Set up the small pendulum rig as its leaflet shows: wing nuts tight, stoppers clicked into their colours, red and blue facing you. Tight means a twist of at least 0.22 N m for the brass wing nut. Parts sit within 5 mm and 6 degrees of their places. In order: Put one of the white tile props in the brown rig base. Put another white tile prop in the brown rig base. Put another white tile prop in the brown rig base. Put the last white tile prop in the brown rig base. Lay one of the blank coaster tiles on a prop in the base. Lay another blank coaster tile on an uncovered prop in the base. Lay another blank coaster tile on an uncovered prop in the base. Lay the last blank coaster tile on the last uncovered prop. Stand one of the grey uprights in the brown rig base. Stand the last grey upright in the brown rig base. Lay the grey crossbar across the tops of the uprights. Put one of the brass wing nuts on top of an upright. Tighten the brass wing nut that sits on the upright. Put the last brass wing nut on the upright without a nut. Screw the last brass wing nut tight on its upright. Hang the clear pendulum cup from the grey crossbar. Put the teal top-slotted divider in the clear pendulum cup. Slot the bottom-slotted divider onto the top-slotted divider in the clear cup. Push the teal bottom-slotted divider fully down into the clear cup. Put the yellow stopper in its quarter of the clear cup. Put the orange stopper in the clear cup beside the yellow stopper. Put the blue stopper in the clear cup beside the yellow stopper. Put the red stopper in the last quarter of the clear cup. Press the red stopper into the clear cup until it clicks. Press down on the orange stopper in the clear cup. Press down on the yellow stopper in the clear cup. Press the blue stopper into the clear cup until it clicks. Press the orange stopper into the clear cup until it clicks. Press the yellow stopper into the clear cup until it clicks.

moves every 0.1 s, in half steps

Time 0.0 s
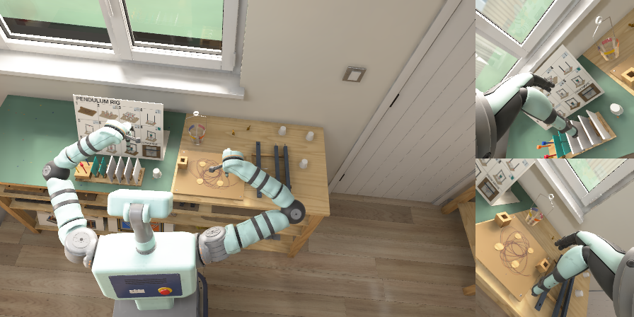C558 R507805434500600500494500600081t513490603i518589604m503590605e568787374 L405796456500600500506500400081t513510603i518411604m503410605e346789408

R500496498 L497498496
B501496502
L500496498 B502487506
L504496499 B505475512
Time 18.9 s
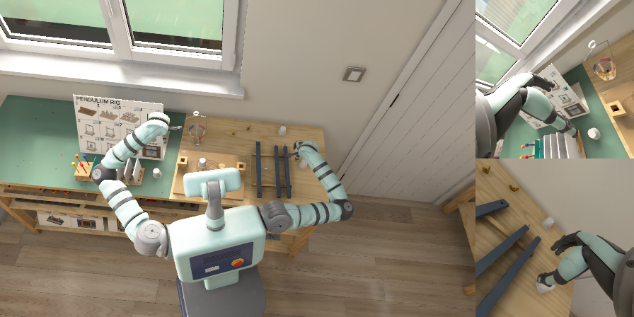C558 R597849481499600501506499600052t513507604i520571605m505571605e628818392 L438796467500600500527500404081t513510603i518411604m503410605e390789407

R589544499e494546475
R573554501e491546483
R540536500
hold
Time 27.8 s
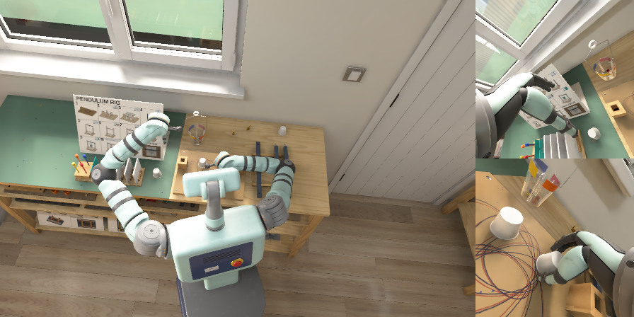C558 R503865472498600500507500600050t513508605i520571606m506570605e576833447 L437796466500600500527500404081t513510603i518411604m503410605e390789407

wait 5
R501498496
hold
R502496498
hold
hold
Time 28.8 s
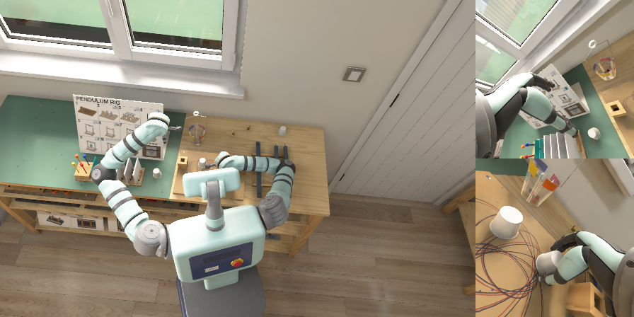C558 R503865472498600500507500600050t513508605i520571606m506570605e576833447 L437796466500600500527500404081t513510603i518411604m503410605e390789407

R500468498 L502478469508500503500
R506440499498502502500t500499500i500501500m500501500 L503462441515500504500
R524430500494510503500 L505466422515500504500
R548434509493520505500m500501500 L506478414512500502500
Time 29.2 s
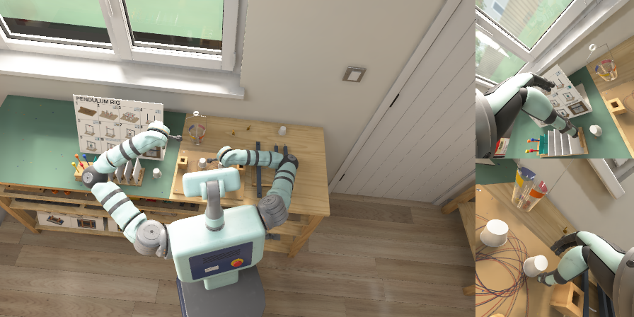C558 R507854473496600498512502599051t513507605i520571606m506571605e578825450 L438791454497599510527511404081t513510603i518411604m503410605e385783401

R570454522493522505500 L506484414512500502500e472476458
R586478534492520503500 L505486421510500503500e476476459
R590492545494516501500 L503492451507500503500
R586494552498514498500e552506466
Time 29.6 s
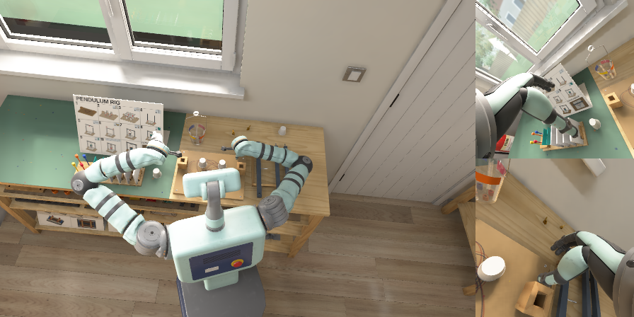C558 R525849481493600494526507596052t513507605i520571606m506571605e592819445 L439789441495598518527519406081t513510603i518411604m503410605e380777392

R583496557500512498500e540508470 L502496498
R581498559500512498500e534504473
R579496559500512498500e525502480
R576492562502510498500
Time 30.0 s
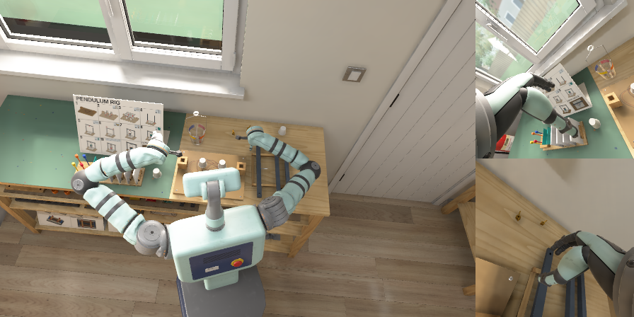C558 R543849495494600493534509594052t513507605i520571606m506571605e600819439 L439789441495598517527518405081t513510603i518411604m503410605e380777392

R574494564502510498500 L499498496
R574496564502510498500
R572498566504510497500
R570498566503510495500
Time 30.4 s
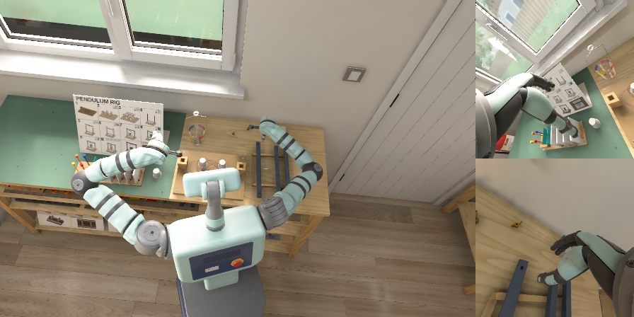C558 R559849510494600494541508591052t513507605i520572606m506571605e602819437 L439789441495598517527518405081t513510603i518411604m503410605e380777392

R570500566503510495500
R570502566503512495500
R570508565505512495500
R568516563507512495500
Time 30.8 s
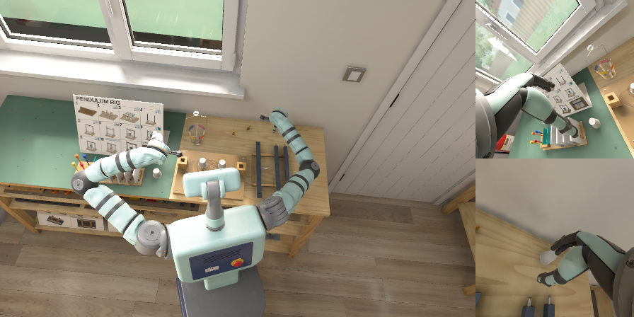C558 R575851525496600496549505587052t513507605i520572606m506571605e599819440 L439789441495598517527518405081t513510603i518411604m503410605e380777392

R567530555507514493500
R559540544507514493500
R534528523507510495500
R509508505
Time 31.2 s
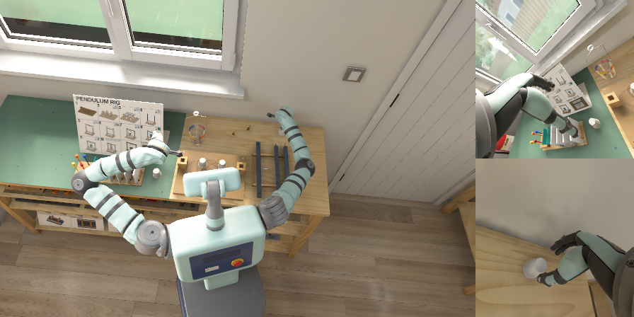C558 R586858533499600499556501583052t513507605i520572606m506571605e595821442 L439789442495598517527518405081t513510603i518411604m503410605e380777392

hold
hold
hold
hold
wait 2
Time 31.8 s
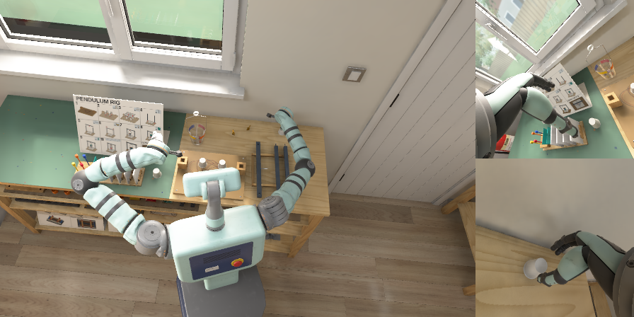C558 R586858533500600500556500583052t513507605i520572606m506571605e595822442 L439789441495598517527518405081t513510603i518411604m503410605e380777392

L499496494
L499494494
hold
R498496498
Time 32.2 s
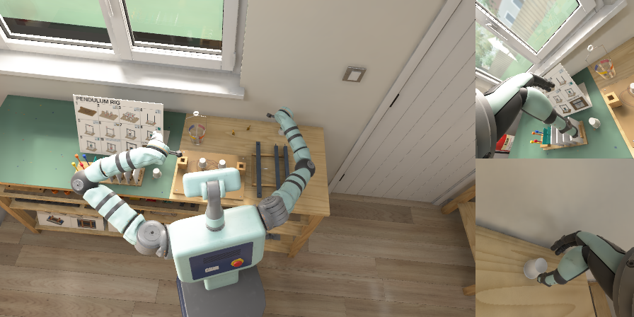C558 R586858533500600500556500583052t513507605i520572606m506571605e595822442 L439789441495598517527518405081t513510603i518411604m503410605e380776391

hold
R497498496
R497514496
R497530496500498500500
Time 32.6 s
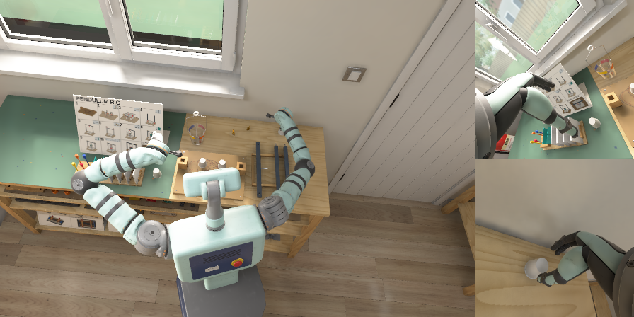C558 R585859533500600500556500583052t513507605i520572606m506571605e595822442 L439789441495598517527518405081t513510603i518411604m503410605e380776391

R495534497
R497530496
R499530496
R499528496
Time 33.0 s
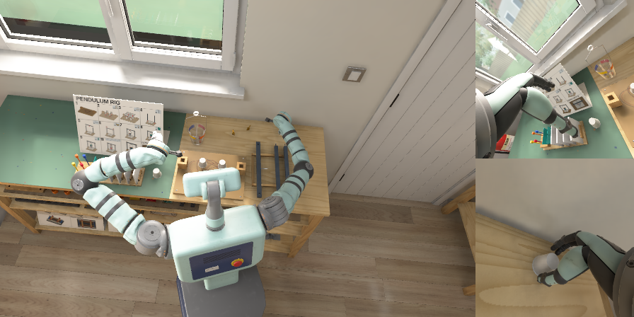C558 R585868533500600500556500583052t513507605i520572606m506571605e594826441 L439789441495598517527518405081t513510603i518411604m503410605e380776391

R497514496
hold
R500496498
Rt500502500i500498500m500497500
Rt500505500i500496500m500495500
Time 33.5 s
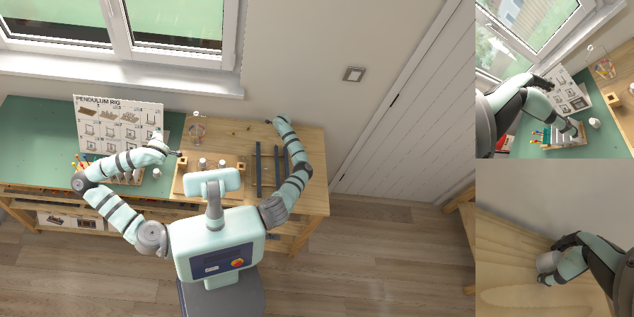C558 R585870533500600500556500583051t513507605i520571606m506571605e594827441 L439789441495598517527518405081t513510603i518411604m503410605e380776391

Ri500496500m500495500
Rt500504500i500495500m500495500
Rt500504500i500495500m500495500
Rt500504500i500495500m500494500
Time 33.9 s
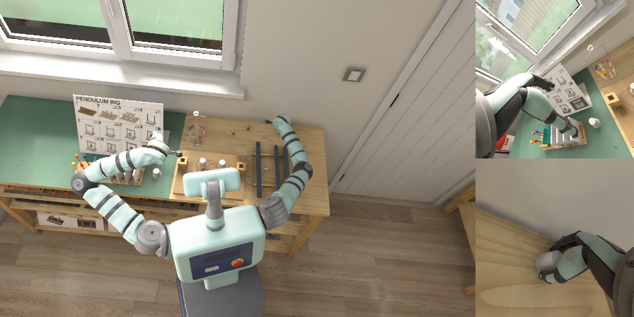C558 R585870533500600500556500583039t513513605i520565606m506564606e594827441 L439789441495598517527518405081t513510603i518411604m503410605e380776391

Rt499504500i500494500m500494500
Rt499504500i500494500m500494500
Rt499500500i500494500m500500499
Rt500503499i500499499m500498499
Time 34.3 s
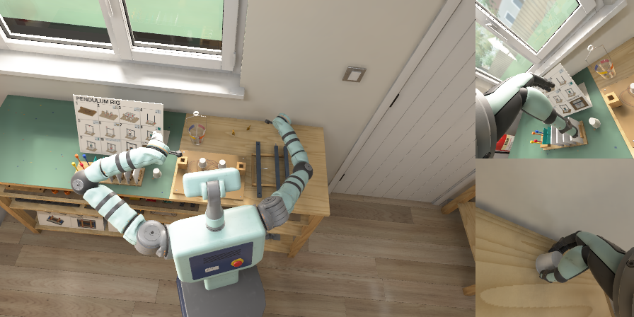C558 R585870533500600500556500583033t512514605i520560606m506560606e594827441 L439789441495598517527518405081t513510603i518411604m503410605e380776391

Rt501508499i499498499m500496499
Rt501512498i499497499m500495499
Rt501509499
Rt501509499
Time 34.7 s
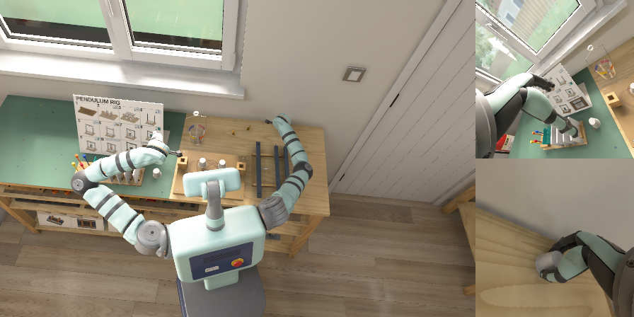C558 R585870533500600500556500583032t513515604i520560605m506560605e594827441 L439789441495598517527518405081t513510603i518411604m503410605e380776391

hold
Ri500495499
Rm500495498
R499492496t501509498
R499474496t501510498
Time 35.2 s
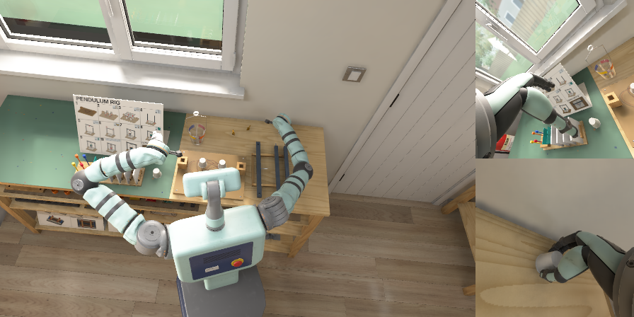C558 R585869533500600500556500583032t513515604i521560605m506559605e594827441 L439789441495598517527518405081t513510603i518411604m503410605e380776391

R497452496500498500500
R486440488500488500500m499495499
R470436476500478500500i499495499
R450444459500474500500t500511498m500494498
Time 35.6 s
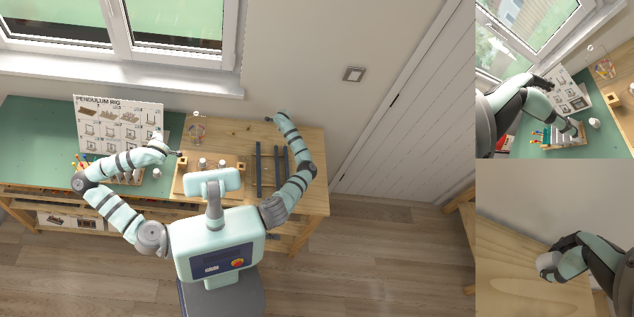C558 R580857530500600500546500589032t513515604i520560605m505559605e597823440 L439789441495598517527518405081t513510603i518411604m503410605e380776391

R431456443498472500500t500512498m500494498
R420468437498474500500
R418476435498478500500
R415480434498480500500
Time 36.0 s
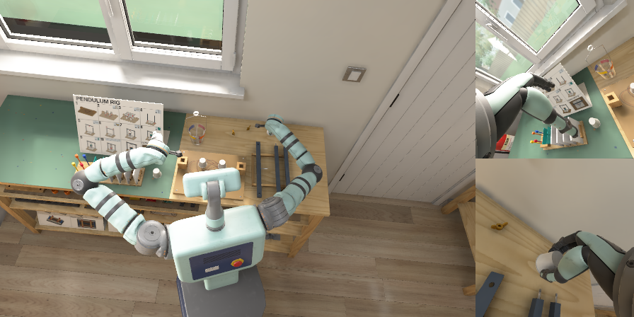C558 R563851516501600501529499596031t513515604i520560605m505559605e602821436 L439789441495598517527518405081t513510603i518411604m503410605e380776391

R415484432498482502500
R415488432498482502500
R415490434498482500500
R415490434498484500500
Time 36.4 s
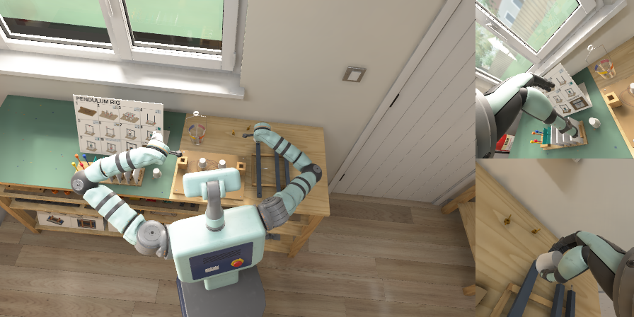C558 R545849502501600501516499599031t513515604i520560605m505559605e602822436 L439789441495598517527518405081t513510603i518411604m503410605e380776391

R415492432498484500500
R415494432498484502500
R415494434498484502500
R413496432498484500500
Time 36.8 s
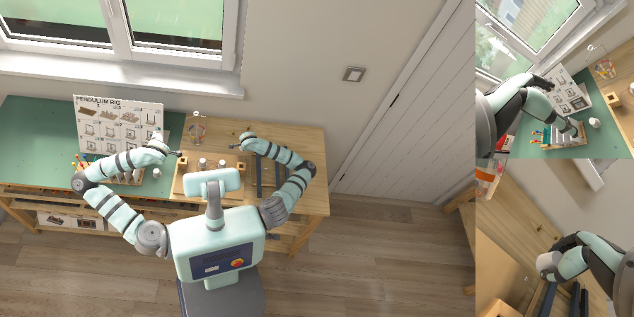C558 R527848488500600501504499600031t513515604i520560605m505559605e596822441 L439789441495598517527518405081t513510603i518411604m503410605e380776391

R413498432498484500500
R415500434498484500500
R415500434498482500500
R417500433498482502500e433510528
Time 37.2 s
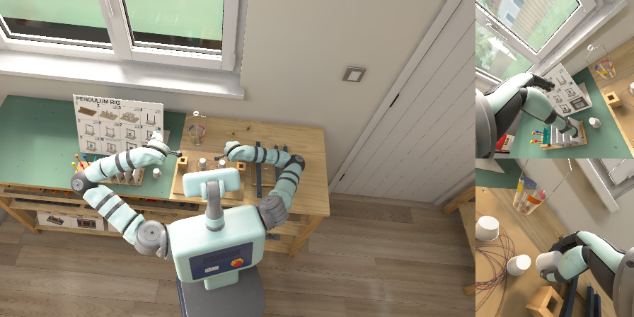C558 R508849473501600500492500600031t513515604i520560605m505559605e585822448 L439789441495598517527518405081t513510603i518411604m503410605e380776391

R417504433498482502500e427512525
R417508433500482500500e422512521
R417510433500480500500e420514518
R419514433498478500500e423522509
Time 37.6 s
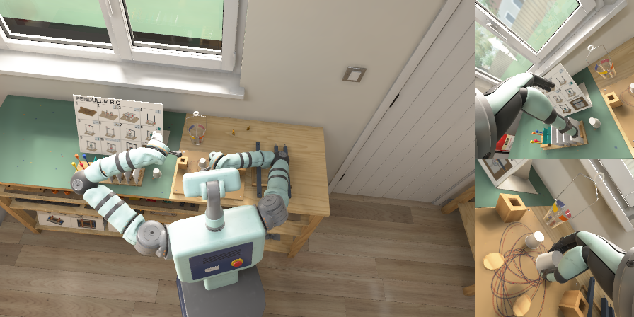C558 R490851459501600500477500597031t513515604i520560605m505559605e568824453 L439789441495598517527518405081t513510603i518411604m503410605e380776391

R424522436498474502500e427534501
R434534447500470502500e447556485
R451544459500468502500
R474528475500480502500
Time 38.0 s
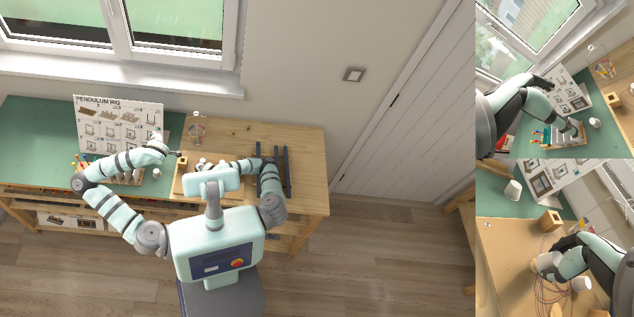C558 R477859448500600500457500590031t513515604i520560605m505559605e555834451 L438789441495598517527518405081t513510603i518411604m503410605e380776391

R495510491
hold
L502498498
hold
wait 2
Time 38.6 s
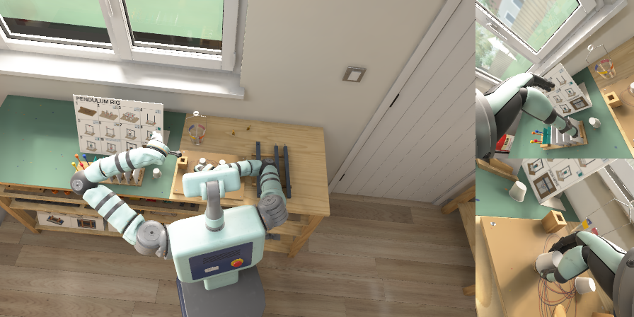C558 R476860448500600500456500590031t513515604i520560605m505559605e555836450 L438789441495598517527518405081t513510603i518411604m503410605e380776391

hold
R504498497
hold
hold
hold
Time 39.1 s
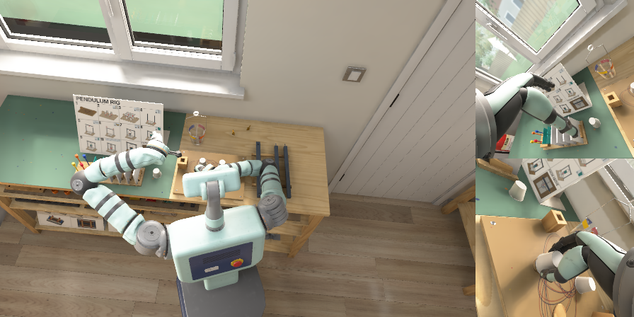C558 R477860448500600500456500590031t513515604i520560605m505559605e556836450 L438789441495598517527518405081t513510603i518411604m503410605e380776391

R502510500500498498500
R500524502502498498500
R500522502
R500514500
